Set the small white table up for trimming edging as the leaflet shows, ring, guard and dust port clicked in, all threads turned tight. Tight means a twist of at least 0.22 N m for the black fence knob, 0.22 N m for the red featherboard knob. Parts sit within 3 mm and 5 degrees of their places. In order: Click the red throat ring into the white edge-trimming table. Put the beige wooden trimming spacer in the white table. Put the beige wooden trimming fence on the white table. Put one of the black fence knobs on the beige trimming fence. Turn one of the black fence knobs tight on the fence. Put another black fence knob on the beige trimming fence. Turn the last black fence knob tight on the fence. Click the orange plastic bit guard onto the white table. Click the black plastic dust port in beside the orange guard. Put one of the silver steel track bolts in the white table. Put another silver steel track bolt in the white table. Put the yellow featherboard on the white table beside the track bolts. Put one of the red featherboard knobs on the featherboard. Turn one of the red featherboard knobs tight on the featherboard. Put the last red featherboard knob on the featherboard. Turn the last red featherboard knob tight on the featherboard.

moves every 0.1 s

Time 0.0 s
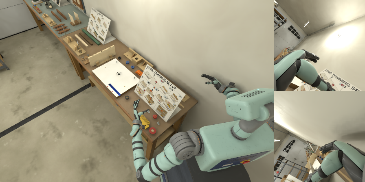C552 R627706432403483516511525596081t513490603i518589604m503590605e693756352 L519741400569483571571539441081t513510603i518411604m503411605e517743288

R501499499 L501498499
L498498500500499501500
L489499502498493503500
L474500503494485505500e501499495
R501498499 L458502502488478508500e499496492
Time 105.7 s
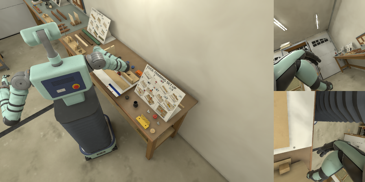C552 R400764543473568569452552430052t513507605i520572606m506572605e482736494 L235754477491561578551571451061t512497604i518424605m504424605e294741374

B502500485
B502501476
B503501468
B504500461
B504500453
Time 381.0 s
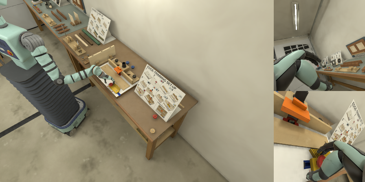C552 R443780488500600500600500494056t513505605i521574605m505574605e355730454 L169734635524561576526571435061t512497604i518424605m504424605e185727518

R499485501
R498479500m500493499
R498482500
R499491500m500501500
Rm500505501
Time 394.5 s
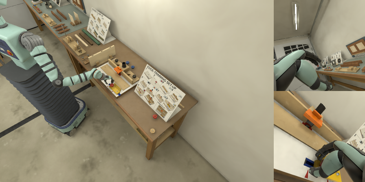C552 R443780488500600500593500536029t513517604i520560605m505559606e358725445 L168734635524561576526571435061t512497604i518424605m504424605e185727518

Rt500504500i500495500m500494500
Rt500504500i500495500m500494500
Rt500504500i500495500m500494500
Rt500504500i500495500m500494500
Rt500505500i500495500m500494500
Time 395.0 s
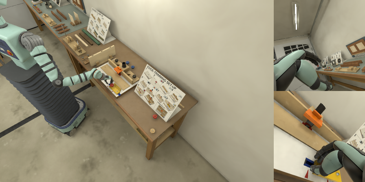C552 R443780488500600500593500536016t513523605i520552606m505549606e358725445 L168734635524561576526571435061t512497604i518424605m504424605e185727518

Rt500505500i500494500m500494500
Rt500505500i500494500m500494500
Rt500505500i500494500m500495500
Rt499505500i500494499m500497499
Rt499505500
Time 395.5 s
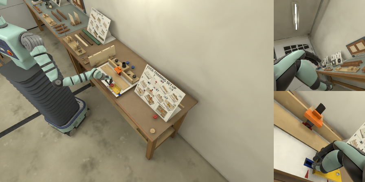C552 R443780488500600500593500536002t513529605i520544606m505542606e358725445 L168734635524561576526571435061t512497604i518424605m504424605e185727518

Rt500505500i500497500
Rt500505500
Rt500502500i500500499
Rt501510496i499495498m500495498
Rt503522489i497489495m499489494
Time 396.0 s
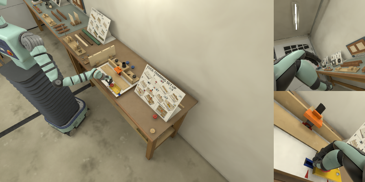C552 R443780488500600500593500536000t513536604i520541605m505541605e358725445 L168734635524561576526571435061t512497604i518424605m504424605e185727518

Rt503525487i496488495m499488493
R500499500500506500500t502515493i497492497m499493496
R500499500500517500500t500505499i497498499m500498499
R500499501500525500500t500497501i498501500m501502501
R500499501500527500500t499497501i499501500
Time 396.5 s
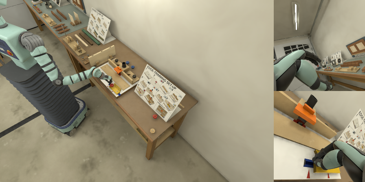C552 R443780488500600500599500515000t513540603i521541605m505538603e355730451 L168734634524561576526571435061t512497604i518424605m504424605e185727518

R500499501500528500500m500502501
R500500501499528500500i500498500
R500500501499522500500t498498500
Ri500498500
R500500499499503500500t499498500
